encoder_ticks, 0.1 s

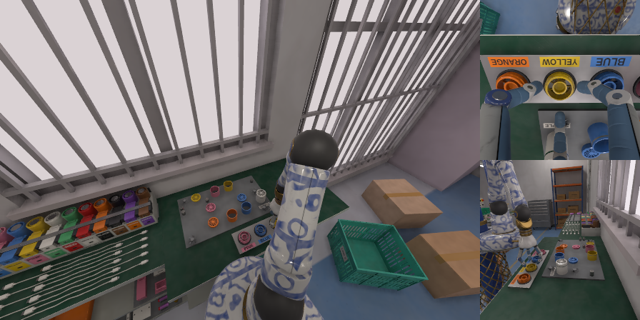R joints 45 31 6 126 -8 23 -92, 339 -234 808, 0 0 -100, 50 86 0, 60, tips 0 -38 147, 33 19 146, -33 19 146. Torso joints 514. Base. Camera 18 115 1549, 70 -32 -63, -42 -91 0
2564,2403,2118,3483,1956,2310,996,60,0,-38,147,33,19,146,-33,19,146,514,0,0,2048

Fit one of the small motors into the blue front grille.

2529,2387,2121,3477,1962,2333,1028,38,0,-26,147,23,13,146,-23,13,146,514,0,0,2048
